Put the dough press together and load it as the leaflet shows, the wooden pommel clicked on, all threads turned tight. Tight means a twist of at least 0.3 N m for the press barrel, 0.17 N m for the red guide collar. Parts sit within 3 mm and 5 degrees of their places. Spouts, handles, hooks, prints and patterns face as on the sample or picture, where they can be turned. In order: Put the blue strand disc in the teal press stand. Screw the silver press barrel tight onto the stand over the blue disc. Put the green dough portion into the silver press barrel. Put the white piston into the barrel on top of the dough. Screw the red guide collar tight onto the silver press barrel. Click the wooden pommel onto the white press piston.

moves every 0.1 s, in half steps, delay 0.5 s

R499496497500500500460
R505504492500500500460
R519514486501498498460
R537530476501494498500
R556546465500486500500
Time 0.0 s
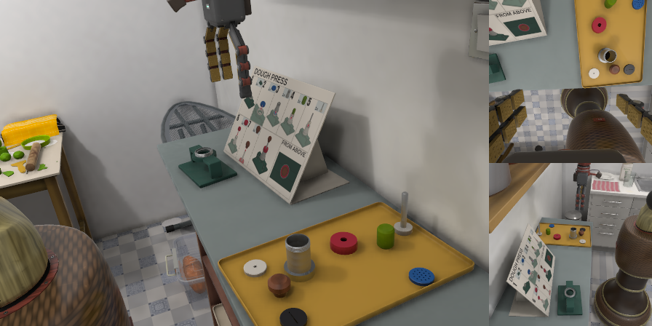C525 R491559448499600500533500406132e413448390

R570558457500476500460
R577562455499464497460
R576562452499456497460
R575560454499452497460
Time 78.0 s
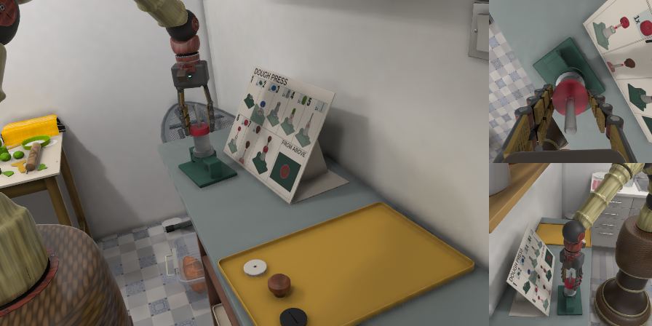C525 R458609538500600499592500462054e425485454

R501498498501620498500
R501498498501620498500
R501498498501620498500
R501498498501620498500
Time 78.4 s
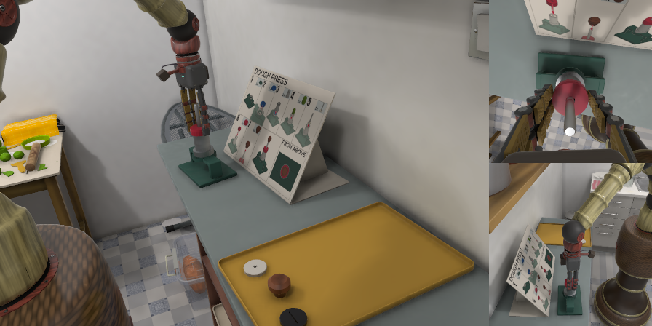C525 R458610538500600499529499404054e425485454

R501498498501620498500
R501498498501620498500
R501498498501620498500
R501498498501612498511
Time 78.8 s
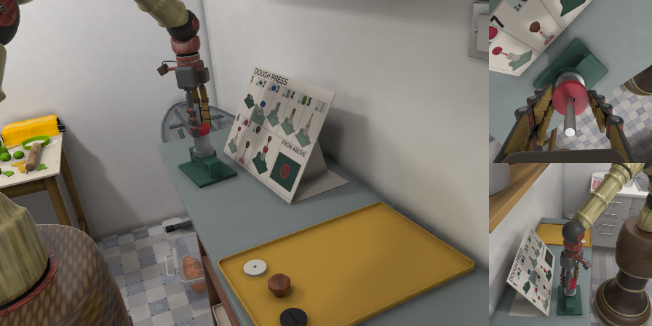C525 R458610538499600499454499411054e425485454

R501496498501570498500
R501496498501526498500
hold
hold
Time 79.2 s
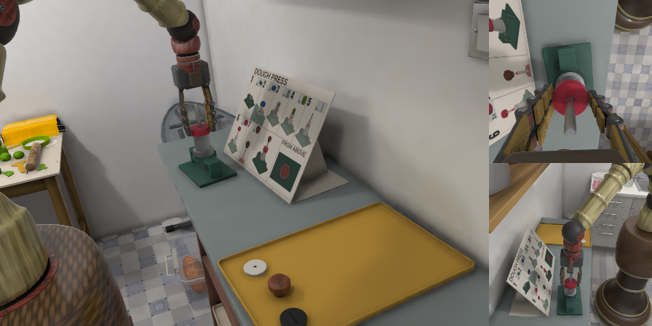C525 R458610538499600499402499479054e425485454

hold
hold
R496496495
R498496496500492500500
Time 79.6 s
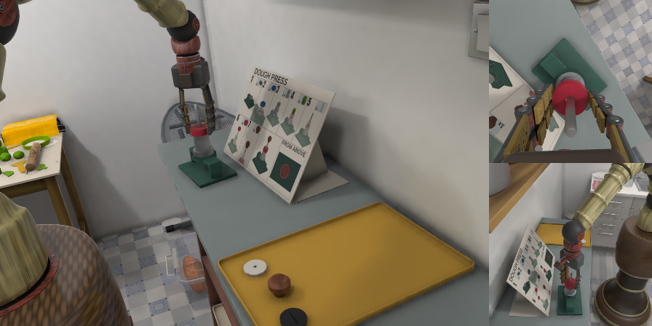C525 R458610538499600500402499521056e425485454

R499496497500452500500
R499496497500406500500
R499496497500384500500
R499496497500382500500
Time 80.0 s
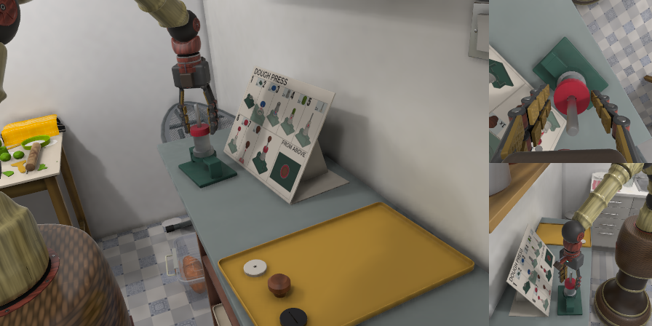C525 R459610538500600500402500521065e425485453

R498496496500382500500
R498496496500382500500
R499496497500380500500
R499496497500380500500
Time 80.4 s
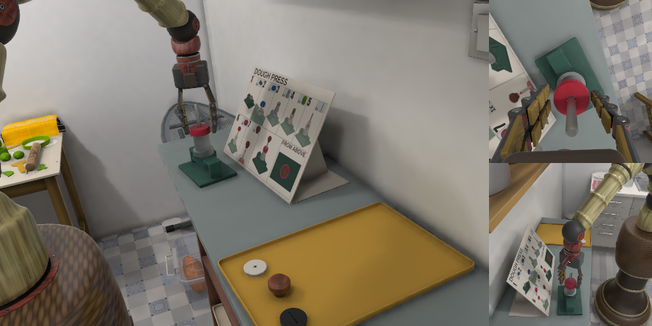C525 R459610538500600500407500464065e425485454

R499498497500382500500
R499496497500382500500
R499496497500382500500
R498496496500382500500
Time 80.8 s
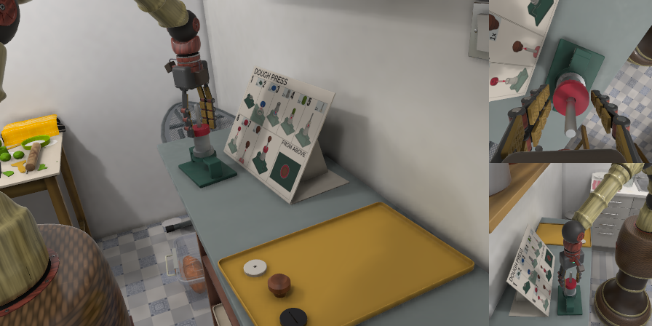C525 R459610538500600500469499405065e425485454

R498496496500380500500
R498496499500380500500
R498496499500382500500
R498496496500390500479
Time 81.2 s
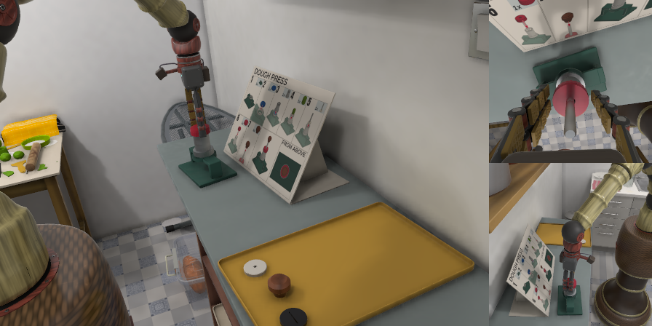C525 R459610538500600499544500410065e425485454

R498496496500430500500
hold
hold
hold
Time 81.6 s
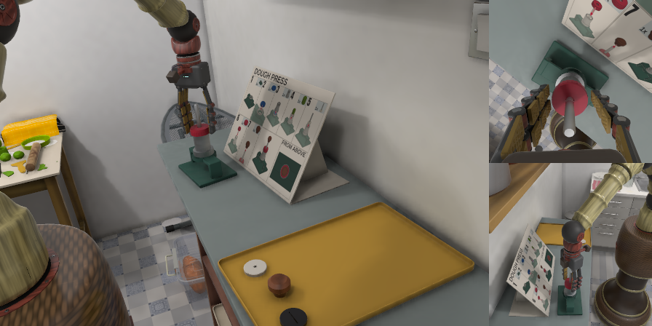C525 R459610538500600499597500478065e425486454

hold
hold
hold
R501496498501508498500
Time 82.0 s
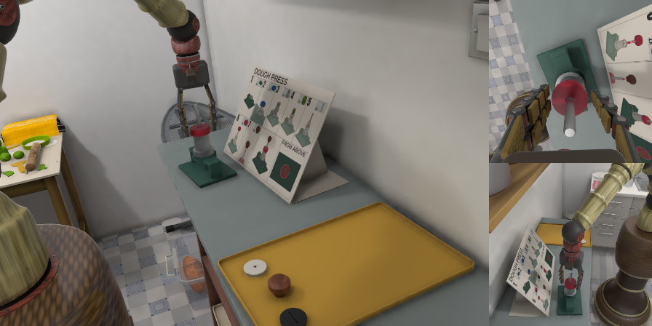C525 R458610538500600499598501519060e425485454

R501498498501548498500
R501498498501592498500
R501498498501612498500
R501498498501618498500
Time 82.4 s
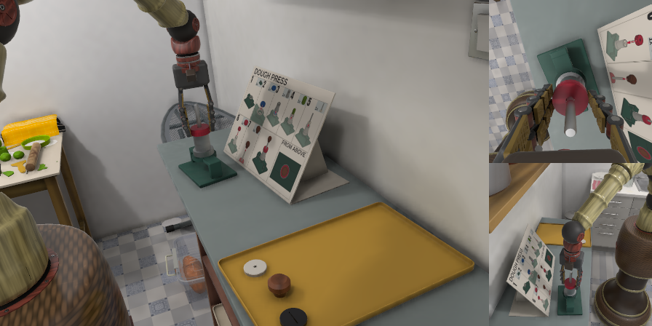C525 R458610538499600499598501519054e425486454

R501500498501618498500
R501500498501618498500
R501500498501618498500
R501500498501618498500
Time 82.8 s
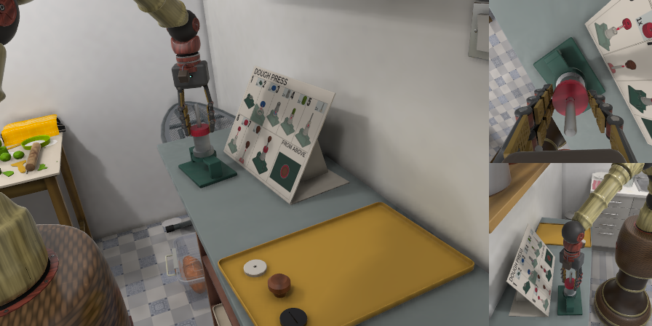C525 R458610538499600499597500474054e425486454

R499500497501618498500
R499502497498618499500
R501502498498618499500
R501502498500618500500
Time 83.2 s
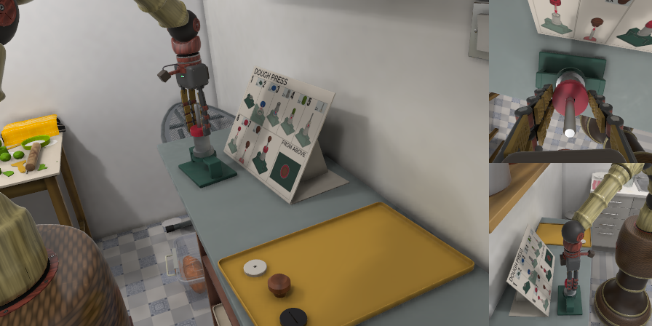C525 R458610538499600500543500410054e426486454

R501502498500620500500
R501502498498614499500
R501502498498586499500
R501502498500554500500
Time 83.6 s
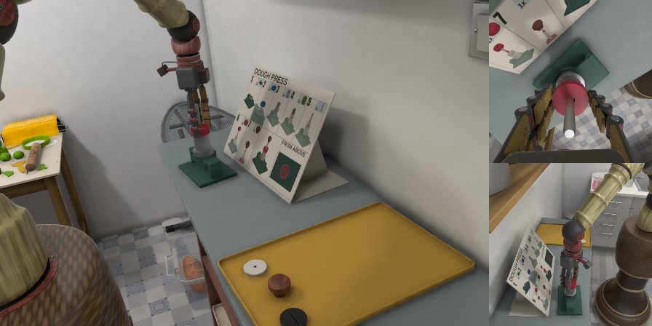C525 R458610538499600500458499409054e425486454

R501502498500528500500
hold
hold
R502500497501502498511
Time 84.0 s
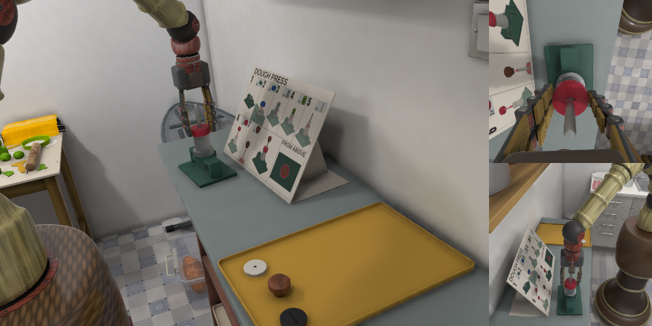C525 R458610538500600499403499474054e425486454

R502498497
R502498497501502498500
hold
R498494496
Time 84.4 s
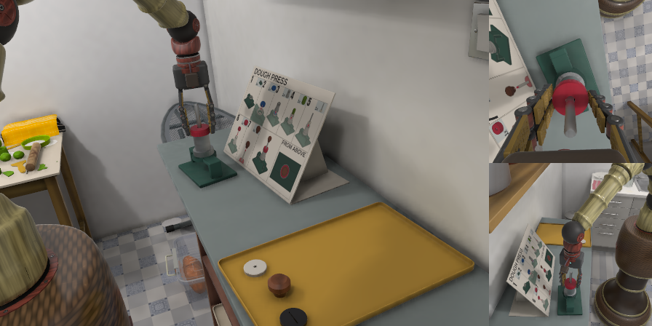C525 R458610538499600499401499484054e425486454

hold
hold
hold
hold
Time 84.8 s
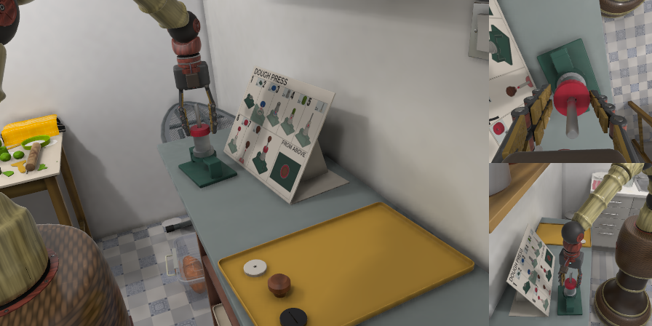C525 R459611538500600499401500484065e426486454

R499484497
R499468494
R504458483
R508460465500498500492
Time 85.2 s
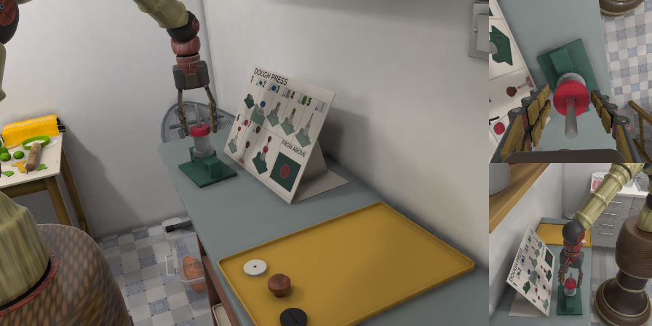C525 R458610538500600499401500484065e425485454

R520476437
R527492410
R531502396
R531506396500498500500
R531510396500496500500
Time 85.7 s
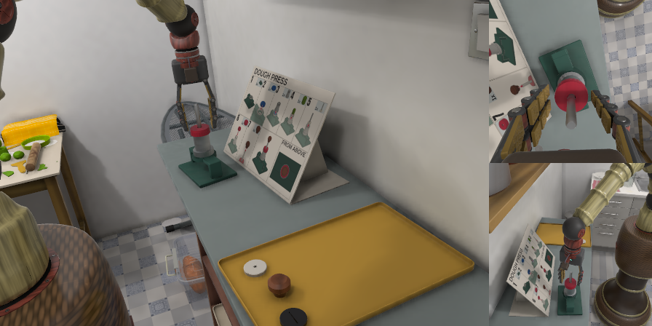C525 R460604535500600500401500484065e425481449

R532512399498496499500
R533512397497496501500
R533512397497494501500
R531514396498494499500
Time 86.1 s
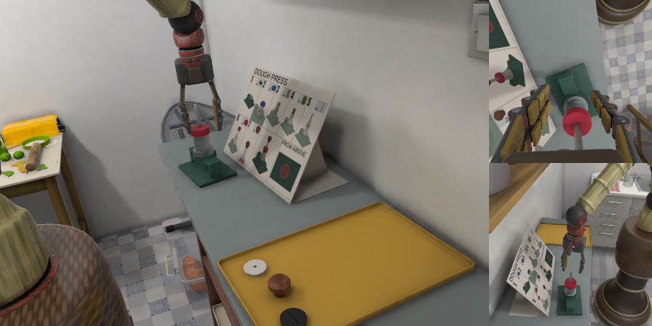C525 R465603517500600500401500483060e426473437

R533512397
R531514396498496499500
R531514396498494499500
R531516396498494499500
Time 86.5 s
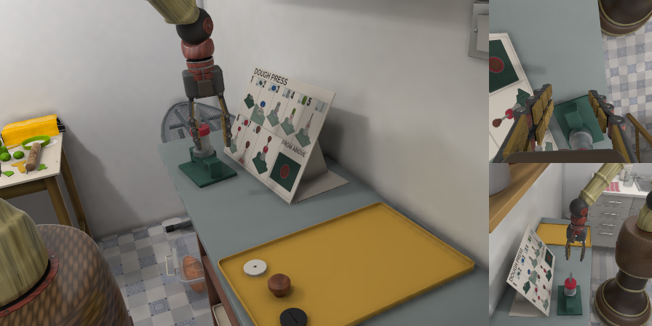C525 R472607495499600500402499480057e429468426

R533514397498496499500
R533514397498496499500
R533514397498494499500
R533514397498494499500
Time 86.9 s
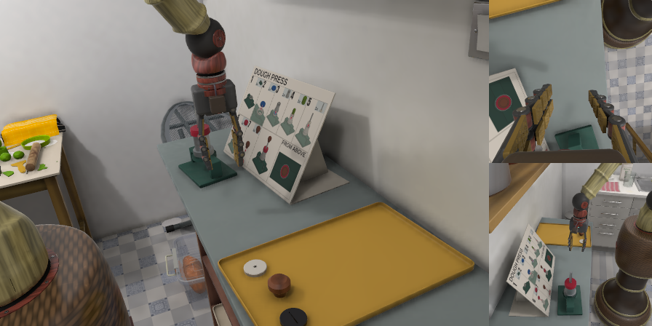C525 R479610474499600500403500476057e431465416

R533516397498496499500
R531518396498496499500
R531518396498496499500
R533518397498496499500
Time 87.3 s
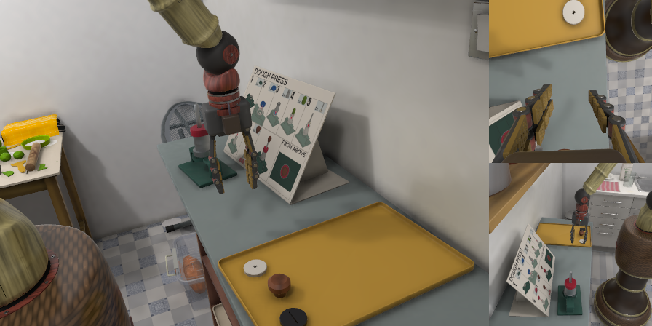C525 R486614452499600501404499473057e434464407

R535520399498496499500
R531524404
R528528413498498499500
R520530439
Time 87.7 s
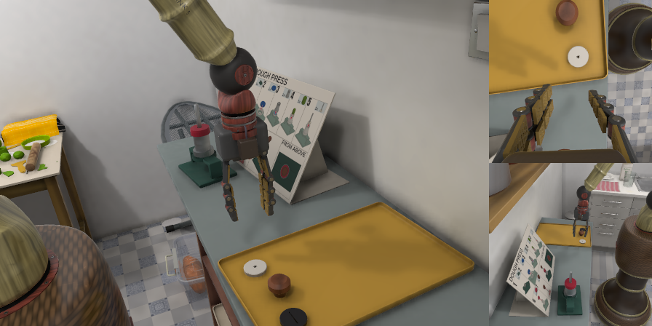C525 R493618430499600501405499469057e439465399

R513528465
R504516486
hold
hold
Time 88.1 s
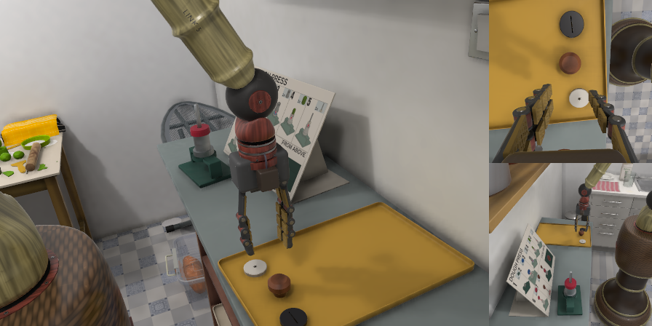C525 R500624409499600501406499467057e445467391

hold
hold
hold
R500498500
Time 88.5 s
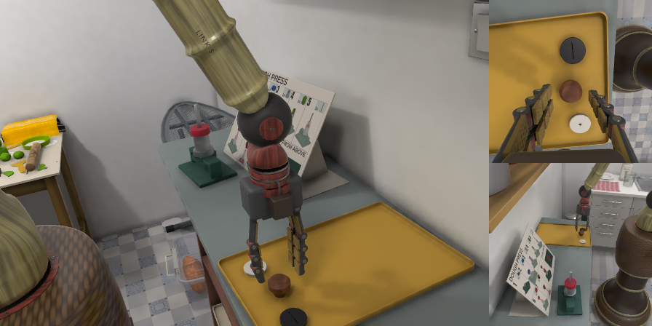C525 R502629402499600501406499467057e449470389

hold
hold
hold
R498506499
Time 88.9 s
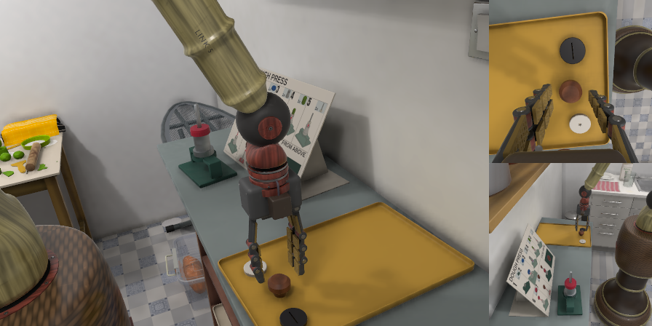C525 R502629403499600500406500467057e449470390

R498516499
R498526499
R498532499
R498528499
R498518499501500498472
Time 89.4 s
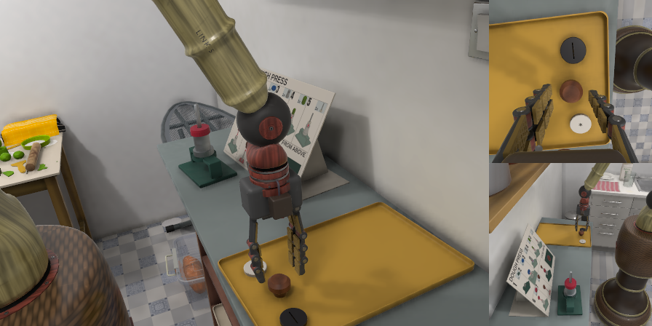C525 R502629403499600500406500467057e449470390

R497508498
R497502498
hold
hold
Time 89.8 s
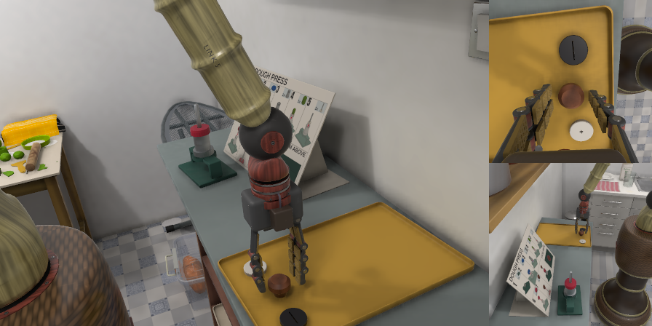C525 R503636403499600500406499467057e454474391

hold
hold
hold
hold
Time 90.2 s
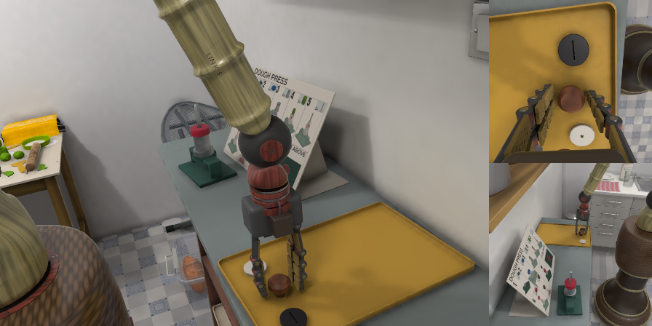C525 R502637403500600501406500467045e455475391

R497482501
R493464510
R488446533500498500500
R479438558499494502500
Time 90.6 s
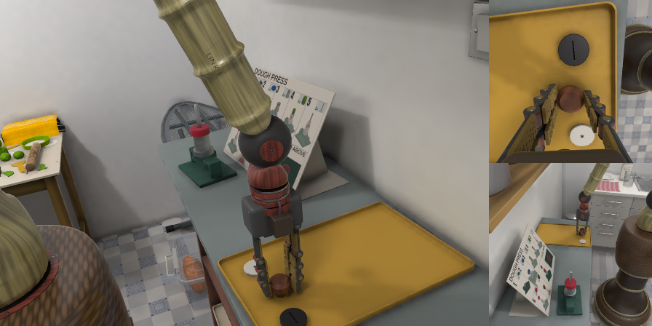C525 R502637403500600501406500467039e455475391

R472442577499486502500
R468450589500480500500
R468456594502470501500
R468456594502462501500
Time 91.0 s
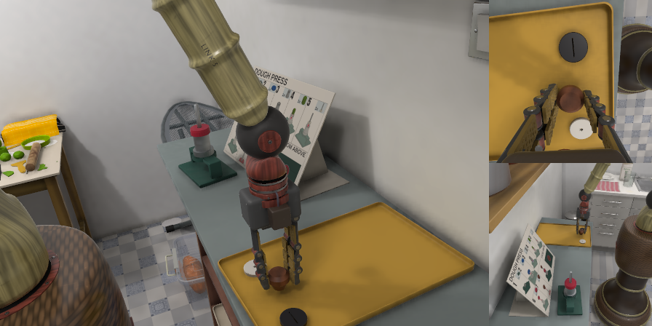C525 R501629408500600500406500466039e450471392

R469458592502456501500
R466458593502452501500
R468458594503450502500
R468460594502450501500
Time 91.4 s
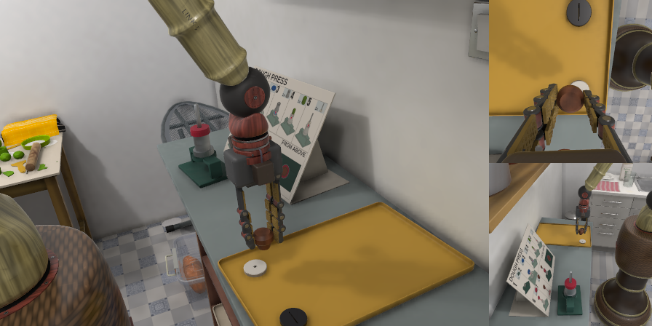C525 R494619427500600499414500449039e440465398

R467462595502450501500
R467462595501452503500
R467464595501452503500
R468464594502450501500
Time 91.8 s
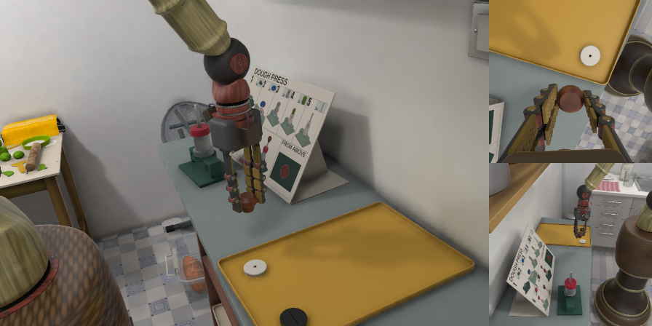C525 R488611447500600499437500423039e433463404

R468462594502450501500
R467460595503452502500
R467462595502452501500
R468464594502452501500
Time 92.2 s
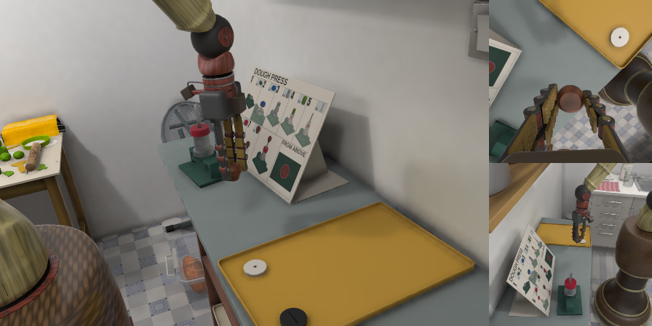C525 R482604466500600499464499407039e429462411

R466464593502452501500
R466464593502452501500
R468462594502452501500
R468462594502454501500
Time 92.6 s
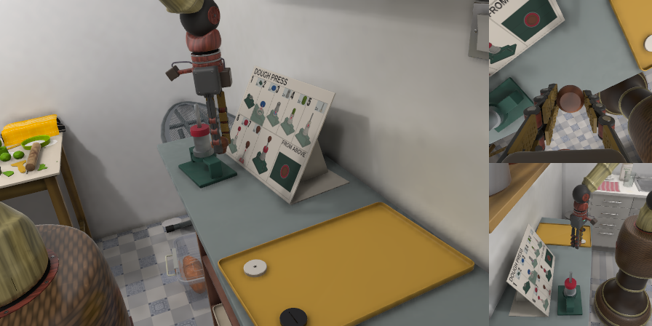C525 R475597486500600499500499400039e426463419

R466464593502460501500
R466466593502466501500
R467470591502476501500
R469476585503486499500
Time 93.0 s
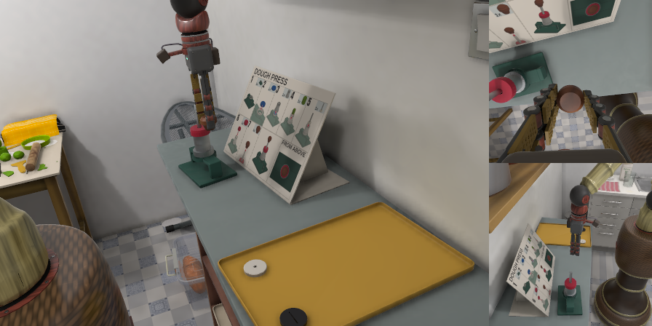C525 R468589507500600499535499406039e424466428

R477490561503492499500
R486500536
R493502515
hold
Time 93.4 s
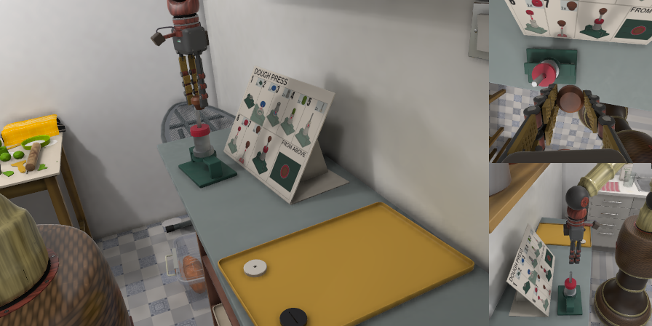C525 R461582531499600499559499419039e423471440

hold
hold
hold
hold
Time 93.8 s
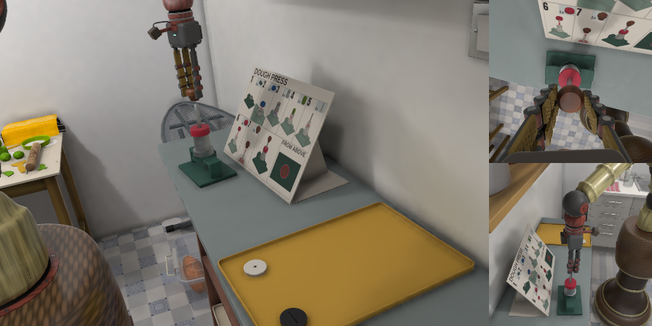C525 R458583539500600499561500420039e422475446

R499504497
R499508497
R500512496
R499510497
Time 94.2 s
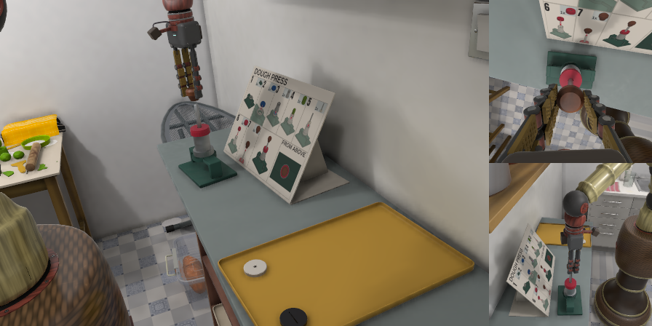C525 R458583538500600500561500420039e422475446

R498508496
R498510496
R499528497
R499542497
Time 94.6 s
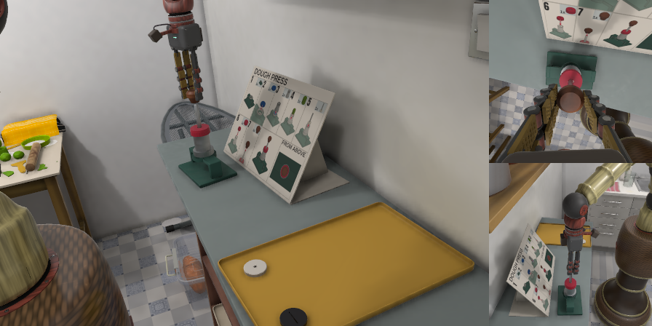C525 R458585538500600500560500420039e422476447

R499514497
R498490496
R498480496
R498480496
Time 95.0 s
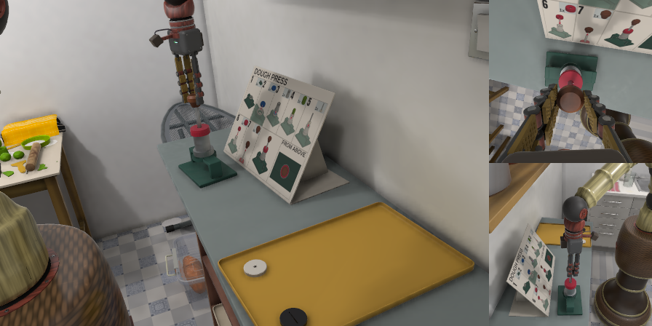C525 R458589538500600500560500420039e423477448

hold
hold
hold
hold
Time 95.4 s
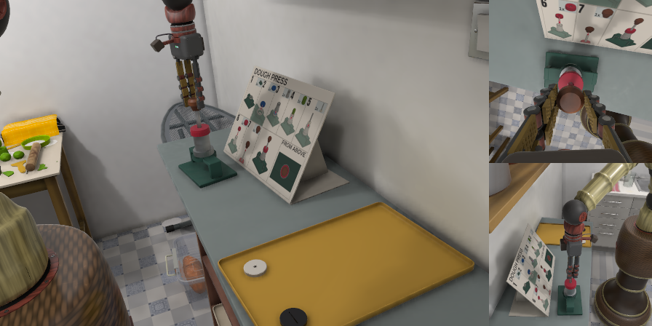C525 R458589538500600500560500420039e423477448

hold
R499494497
R498492496
R498490496
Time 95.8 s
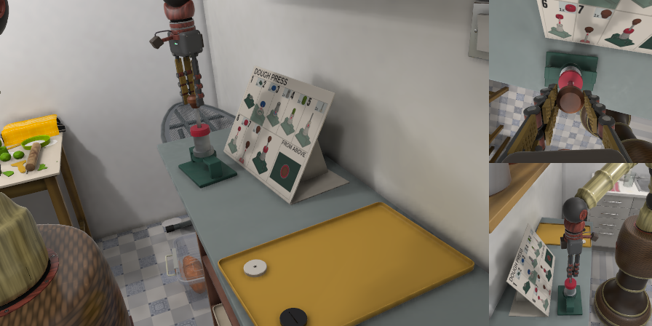C525 R458588538500600500560500420039e423477447

R499490497
hold
R499496497
hold
hold
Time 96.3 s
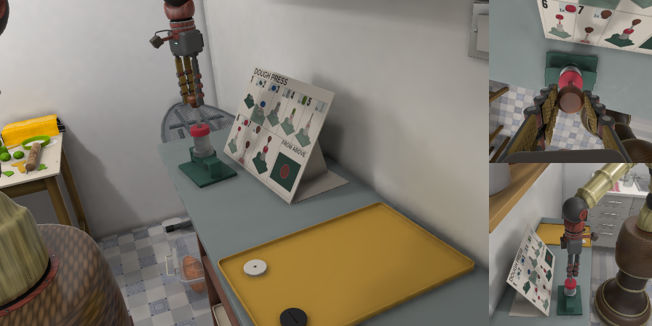C525 R458588538500600500560500420039e423477447

hold
hold
R498496496
R498494496
R498494496
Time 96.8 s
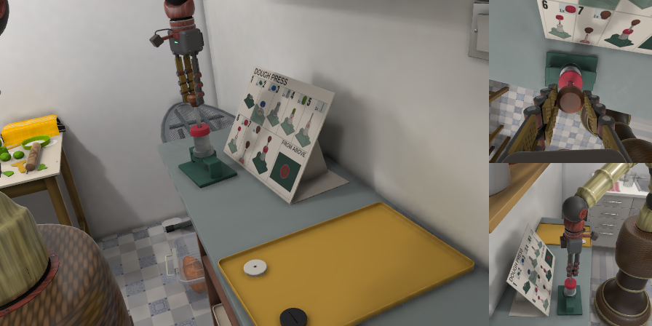C525 R458587538500600500560500420039e423477447

hold
hold
hold
R498494496
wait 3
R499488497
R499480497
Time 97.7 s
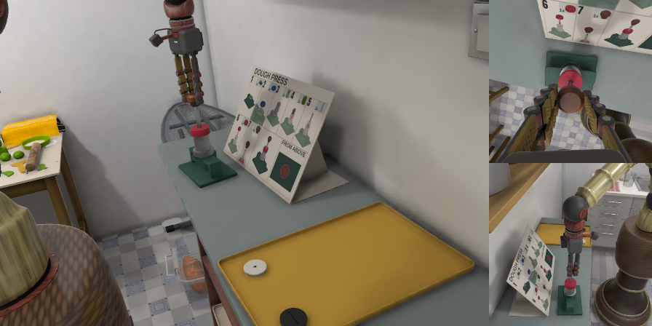C525 R458587538500600500560500420039e422476447

R499476497
R498480496
R498486496
hold
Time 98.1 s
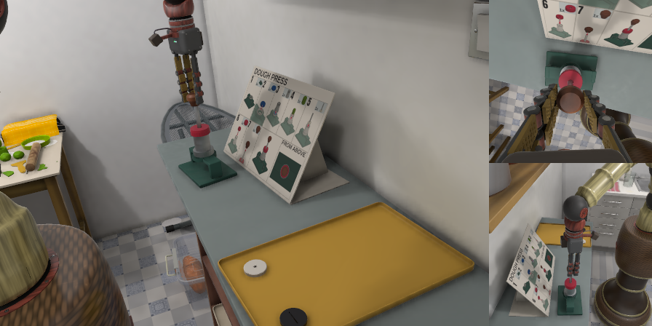C525 R458586538500600500560500420039e422476447

hold
R499504497
R499510497
R499512497
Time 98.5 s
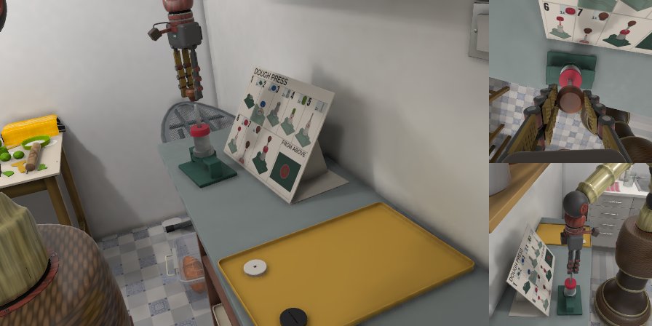C525 R458583538500600500560500420039e422475446

R499510497
R498508496
R498512496
R498536496
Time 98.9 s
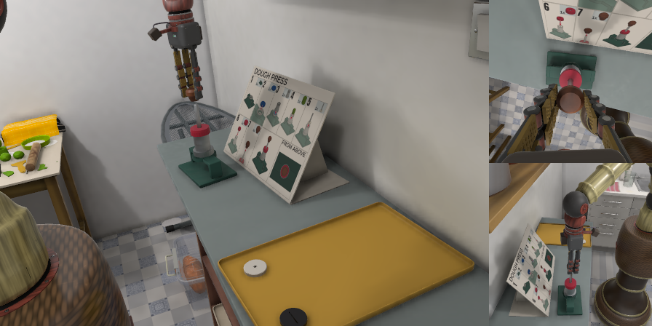C525 R458584538500600500560500420039e422476446

R499556497
R499520497
R498484496
R498470496
